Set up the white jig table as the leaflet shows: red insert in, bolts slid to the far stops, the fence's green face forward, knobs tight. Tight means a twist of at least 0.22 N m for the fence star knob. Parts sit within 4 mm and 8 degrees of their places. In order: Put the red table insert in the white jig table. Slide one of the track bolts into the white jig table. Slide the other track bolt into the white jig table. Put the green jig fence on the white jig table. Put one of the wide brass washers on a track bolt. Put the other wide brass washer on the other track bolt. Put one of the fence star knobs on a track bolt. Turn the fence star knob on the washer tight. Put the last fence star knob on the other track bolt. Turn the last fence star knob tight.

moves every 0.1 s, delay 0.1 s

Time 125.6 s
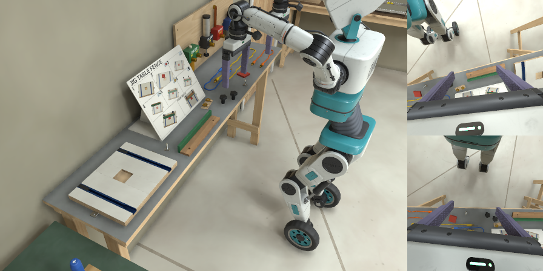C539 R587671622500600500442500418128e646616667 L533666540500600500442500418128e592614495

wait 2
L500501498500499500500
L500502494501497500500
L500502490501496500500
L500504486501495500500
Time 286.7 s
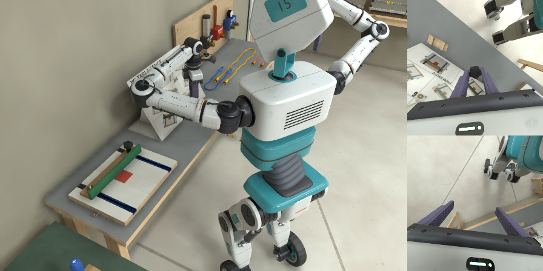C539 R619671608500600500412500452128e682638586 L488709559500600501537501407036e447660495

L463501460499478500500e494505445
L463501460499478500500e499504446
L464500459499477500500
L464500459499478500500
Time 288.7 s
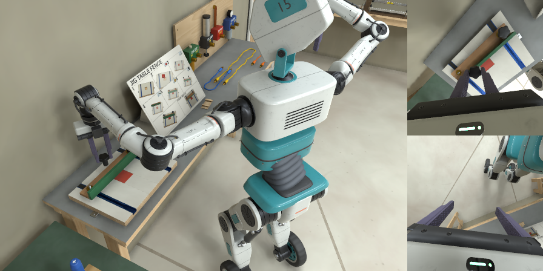C539 R619671608500600500412500452128e682638586 L408709467501600500585499553036e468659428

L471517470500483501500
L483523483499490501500
L494525496499497501500
L499517501
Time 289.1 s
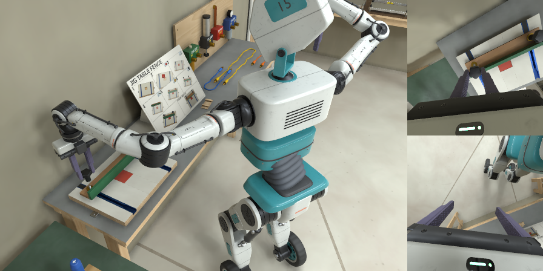C539 R619671608500600500412500452128e682638586 L398717456501600500572499569036e467659429

hold
hold
hold
hold
hold
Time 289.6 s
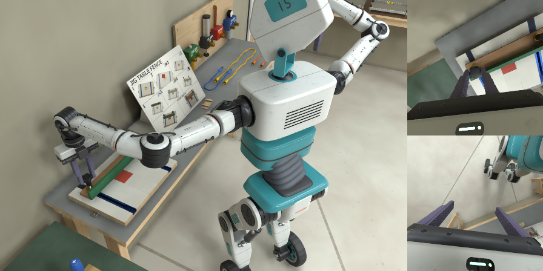C539 R619671608500600500412500452128e682638586 L398719457500600500572500569036e467659428

L500500501
hold
L500500501
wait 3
L500502500
L499504500
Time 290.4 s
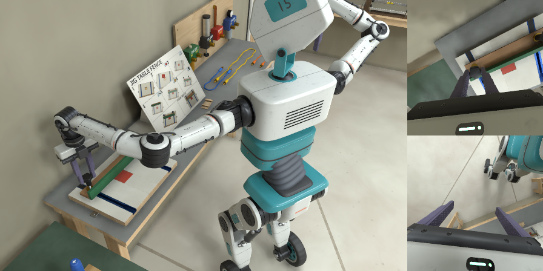C539 R619671608500600500412500452128e682638586 L398720457500600500572500569036e467659429

L499504500
L500504500
L501504500
L500504500
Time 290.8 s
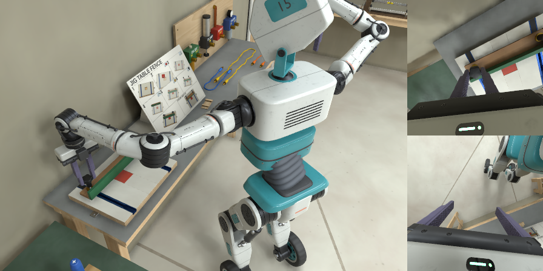C539 R619671608500600500412500452128e682638586 L398722457500600500572500569036e467660429

L500504499
L500504500
L500502500
hold
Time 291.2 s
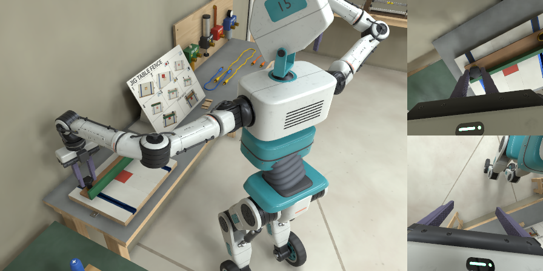C539 R619671608500600500412500452128e682638586 L398723457500600500572500569036e467660428

hold
L500500500500523500500
L500500500500545500500
L500501501500552500500
L500501501501552500500
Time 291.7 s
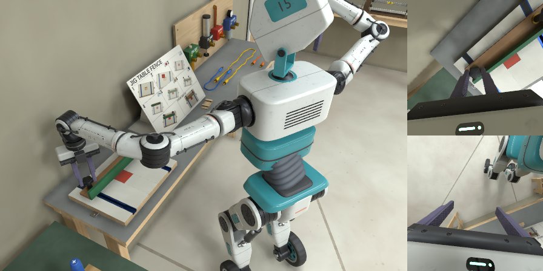C539 R619671608500600500412500452128e682638586 L398723457500600500595500532036e467660428

L500500501501552499500
L501500501500553499500
L501501501500553500500e500505499
L501501500501553500500
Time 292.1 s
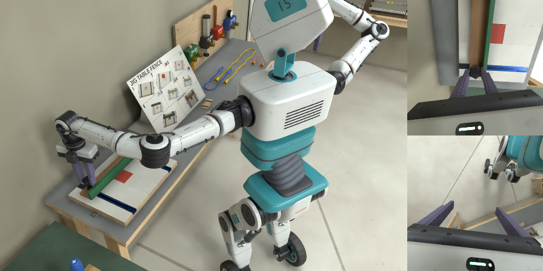C539 R619671608500600500412500452128e682638586 L397723457499600499588500453036e467660428

L501501500500553499500
L501501501500552499500
L501501500500552499500
L501501500500553499500
